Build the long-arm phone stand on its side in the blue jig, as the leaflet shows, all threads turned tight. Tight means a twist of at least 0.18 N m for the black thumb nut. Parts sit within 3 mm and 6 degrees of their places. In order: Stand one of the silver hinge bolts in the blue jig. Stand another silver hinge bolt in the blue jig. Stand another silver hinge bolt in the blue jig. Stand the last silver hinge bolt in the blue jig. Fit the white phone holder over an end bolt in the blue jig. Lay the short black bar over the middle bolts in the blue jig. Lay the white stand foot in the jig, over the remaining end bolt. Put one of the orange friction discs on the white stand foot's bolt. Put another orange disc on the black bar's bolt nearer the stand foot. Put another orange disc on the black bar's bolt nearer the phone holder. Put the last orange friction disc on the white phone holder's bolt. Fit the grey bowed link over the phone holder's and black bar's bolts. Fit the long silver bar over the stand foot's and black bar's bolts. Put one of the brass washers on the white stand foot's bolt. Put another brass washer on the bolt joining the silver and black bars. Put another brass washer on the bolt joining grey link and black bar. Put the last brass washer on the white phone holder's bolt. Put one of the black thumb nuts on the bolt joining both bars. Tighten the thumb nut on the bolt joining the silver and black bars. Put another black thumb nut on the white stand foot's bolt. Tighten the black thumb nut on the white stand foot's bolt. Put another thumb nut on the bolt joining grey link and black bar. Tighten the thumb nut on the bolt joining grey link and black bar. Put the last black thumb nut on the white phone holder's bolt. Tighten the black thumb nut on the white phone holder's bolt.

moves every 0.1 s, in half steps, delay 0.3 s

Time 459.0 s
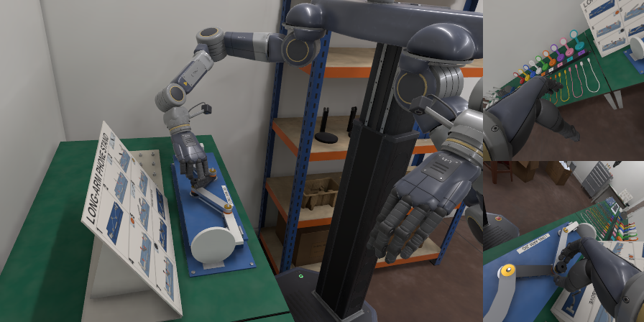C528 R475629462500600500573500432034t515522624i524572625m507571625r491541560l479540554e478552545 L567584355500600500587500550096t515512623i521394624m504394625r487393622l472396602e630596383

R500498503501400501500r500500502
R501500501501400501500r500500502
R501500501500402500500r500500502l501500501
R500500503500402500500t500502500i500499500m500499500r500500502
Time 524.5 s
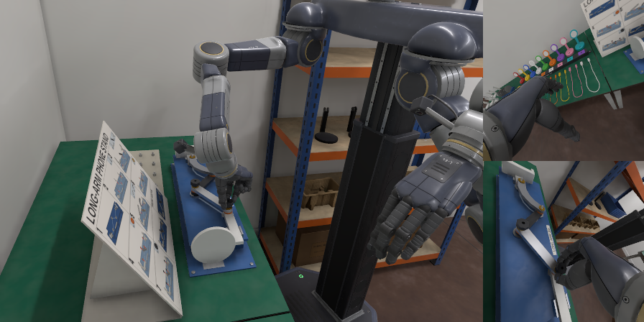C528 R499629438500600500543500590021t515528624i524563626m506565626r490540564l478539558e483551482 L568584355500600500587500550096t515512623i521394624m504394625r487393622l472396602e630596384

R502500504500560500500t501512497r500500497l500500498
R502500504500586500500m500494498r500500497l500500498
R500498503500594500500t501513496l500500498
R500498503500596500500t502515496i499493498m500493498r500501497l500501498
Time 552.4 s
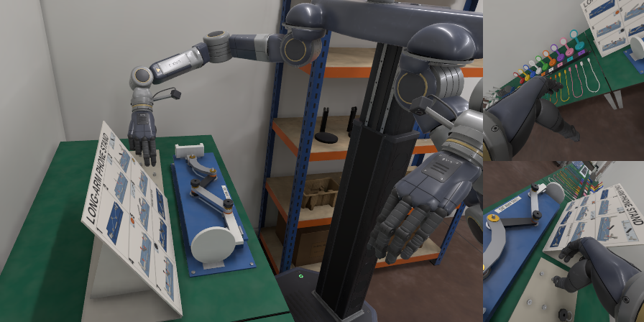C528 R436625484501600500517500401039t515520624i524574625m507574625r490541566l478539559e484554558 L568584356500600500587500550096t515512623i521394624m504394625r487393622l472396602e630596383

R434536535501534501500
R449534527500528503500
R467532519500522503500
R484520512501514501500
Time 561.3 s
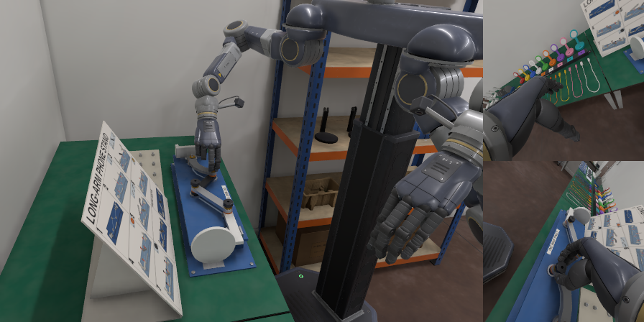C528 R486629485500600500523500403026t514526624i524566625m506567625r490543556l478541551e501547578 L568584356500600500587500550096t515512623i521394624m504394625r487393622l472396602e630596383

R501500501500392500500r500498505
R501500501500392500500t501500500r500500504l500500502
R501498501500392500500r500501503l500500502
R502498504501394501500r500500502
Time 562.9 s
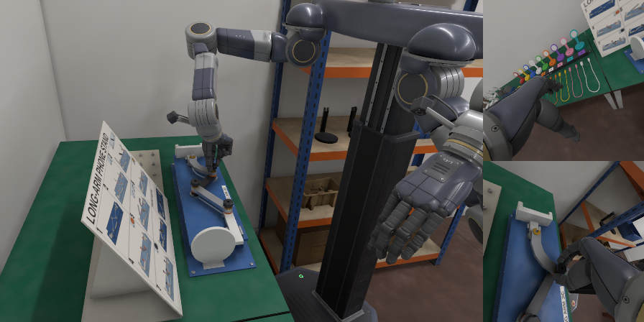C528 R486628485500600500529500596023t515525625i524562626m507565625r490541566l478539559e473545525 L568584355500600500587500550096t515512623i521394624m504394625r487393622l472396602e630596383

R503500503i499494498m500494498r500500497l500500498
Rt501511497l500500498
Rt501512497r500500497l500500498
R501500501r500500497l500501498
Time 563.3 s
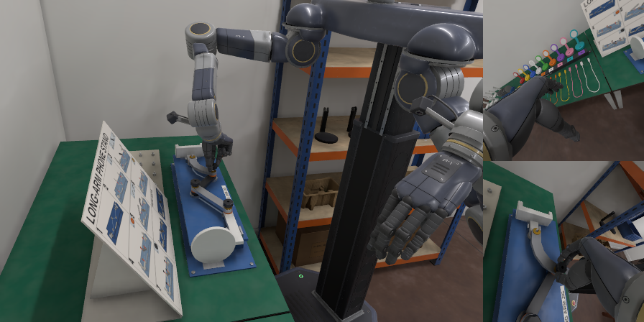C528 R486629485500600500530500596021t515529624i524563625m506565625r490540562l479539556e473545525 L568584355500600500587500550096t515512623i521394624m504394625r487393622l472396602e630596383

Rt501513497l500501498
R501500501500518500500i499493498r500501497l500501498e501510511
R501500501500556500500t501514496m500494497l500501498
R500500503500586500500t502515496m500493497l500501498
R502500504500596500500t502516495r499501499
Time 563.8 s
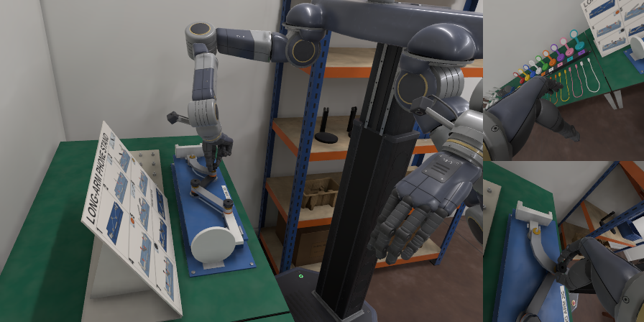C528 R486629485500600500530500596020t515529624i524563625m506565625r490540559l479540554e473545525 L568584355500600500587500550096t515512623i521394624m504394625r487393622l472396602e630596383

R503500503500596500500i498492498m499492497
R501500501500594500500r499501499
R501500501499594501500t503516496r500501499e528524576
R501500501499594501500
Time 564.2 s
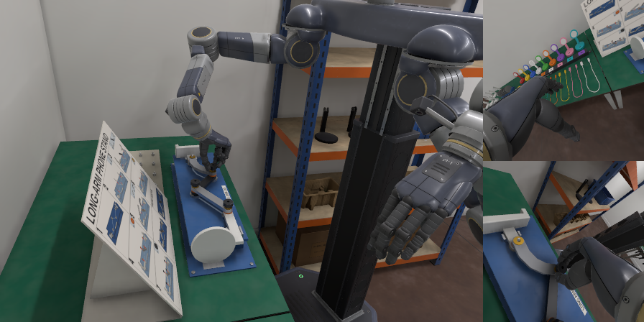C528 R486629485500600500582500557020t515529624i524563625m507565625r490542557l478542551e475550537 L567584355500600500587500550096t515512623i521394624m504394625r487393622l472396602e630596383

R503500500500594500500
R501500501500594500500
R501500501500594500500
R501500501500594500500
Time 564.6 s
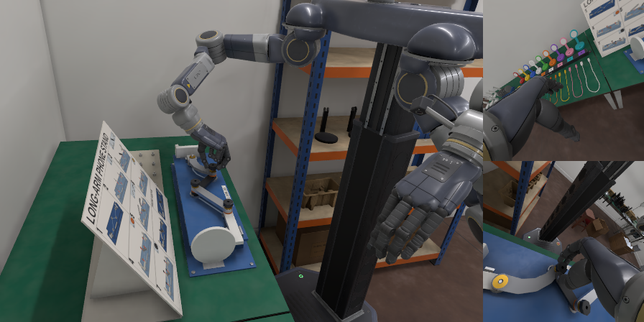C528 R486629485500600500599500488020t515529624i523563625m506565625r490543556l478542551e482554555 L568584356500600500587500550096t515512623i521394624m504394625r487393622l472396602e630596383

R500500500500594500500
R500500500499596501500
R500500500499588501500e548472548
R500500500500572500500
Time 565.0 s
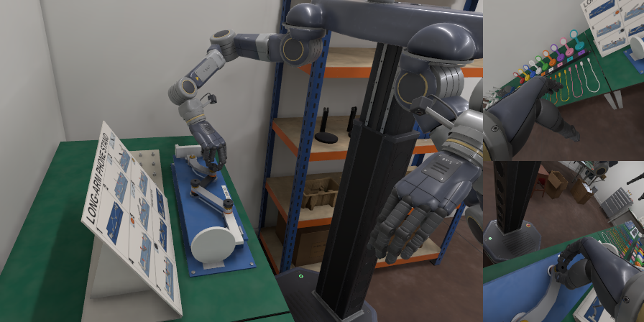C528 R486629485500600501566501425020t515529624i523563625m506565625r490543556l478542551e494553571 L568584356500600500587500550096t515512623i521394624m504394625r487393622l472396602e630596383

R500502500500560500500
R500500500500552500500t501512497i499494498m500495498e491438492
Rt500504499i500498499m500498499
R501500501500496500500t500499500i500501500m500501500
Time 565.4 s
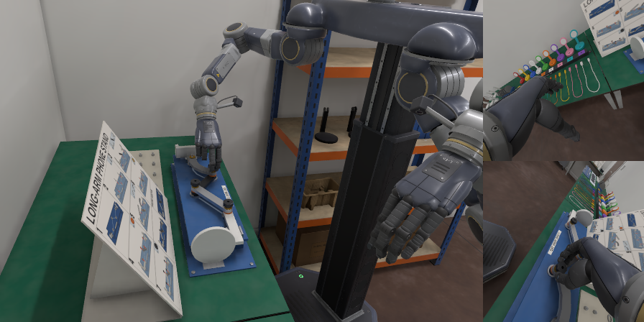C528 R486629485500600501510501401020t515529624i523563625m506565625r490543556l478542551e501545578 L568584356500600500587500550096t515512623i521394624m504394625r487393622l472396602e630596383

R501500501500466500500t500498500i500502500m500502500e509550508
R501500501500442500500t500497500i500504500m500503500
R501500501499430499500t500496500i500504500m500504500e486558485
R501500501499414499500t500496500i500506500m500505500r500500503l500498504
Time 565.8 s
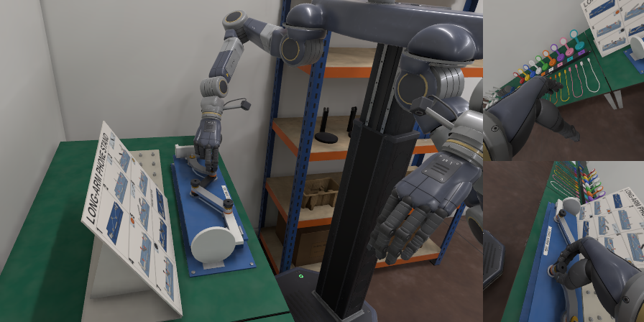C528 R486629485500600501496501400022t515528624i524564625m506565625r490543556l478542551e500540577 L568584355500600500587500550096t515512623i521394624m504394625r487393622l472396602e630596383

R503500500499400501500m500503500r500499504l500499503
R501498499499394501500r500498507l501498506
R501498501500394500500r500499504l501500503
R503500503500394500500r500501504l500500503
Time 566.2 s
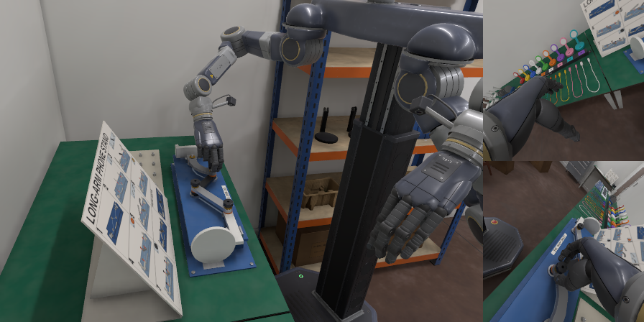C528 R486629485500600500556500417032t515523624i524570625m506570625r490542557l478540553e493554570 L568584356500600500587500550096t515512623i521394624m504394625r487393622l472396602e630596383

R503500503501392501500r500500502l500500502
R501498501501392501500r500500502
R499498501500394500500
R500500503500394500500r500499501l501500501
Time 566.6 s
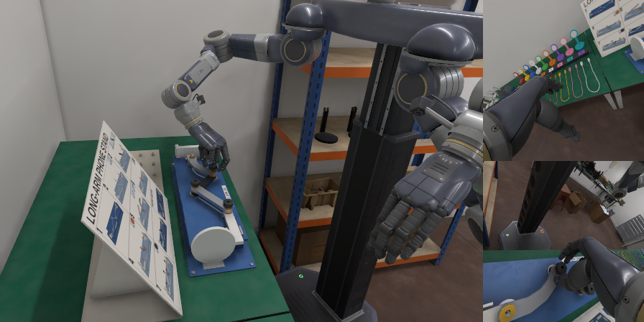C528 R486629485500600499597500474034t515522624i524572625m506571625r490541563l478540557e483553556 L567584355500600500587500550096t515512623i521394624m504394625r487393622l472396602e630596383

R502500504500394500500t500504500i500497500m500498501r500499502
R501500501500394500500t500505500i500495500m500496501
R501500501500398500500t500505500i500495500m500496500
R501498501500436500500t500505500i500495500m500494500
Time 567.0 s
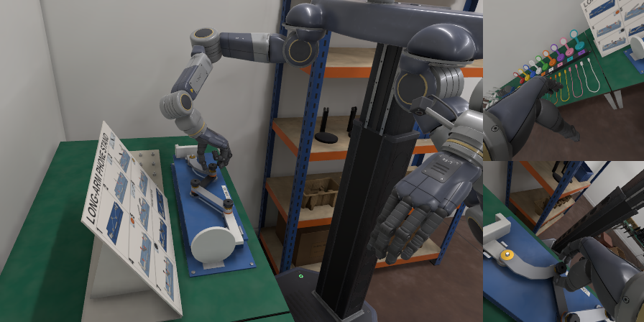C528 R486629485500600499584500554034t515522624i524572625m506571625r490541565l478539559e475550537 L568584355500600500587500550096t515512623i521394624m504394625r487393622l472396602e630596383

R501498501500478500500t499500500i500495500m500494500
Rt500499500i500495500
Rt500502499i500499499m500499499
Rt500510497i500499499m500498498r500500499
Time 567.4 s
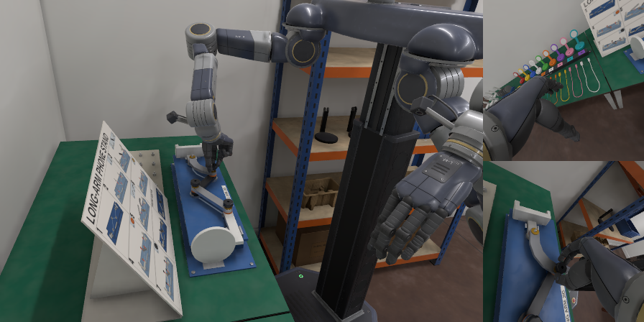C528 R486629485500600500530500595024t515527625i524566625m506566626r490540566l479540559e473545525 L568584355500600500587500550096t515512623i521394624m504394625r487393622l472396602e630596383

Rt501517496i499497499m500496498r500500497l500500497
R501500501t501519495i499493498m500492497
Rt501517496i499492498r500500497
R503500503500526500500m500491497r500500497l501500498
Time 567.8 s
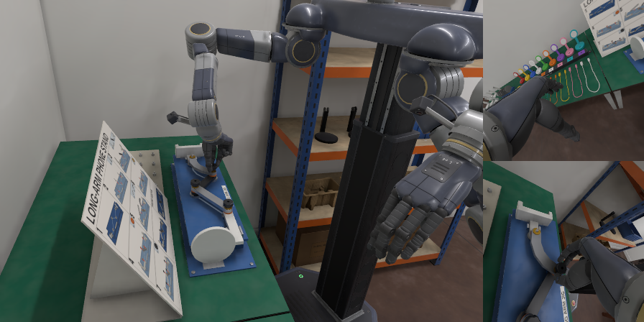C528 R486629485500600500529500596023t516527624i524564625m506565625r490540566l479540559e473545525 L568584355500600500587500550096t515512623i521394624m504394625r487393622l472396602e630596383

R503500503499564501500r500500497l501501498
R500500503499588501500r500500497l501501498
R500500503500596500500t502516495r500500497l500500498
R501500501500596500500
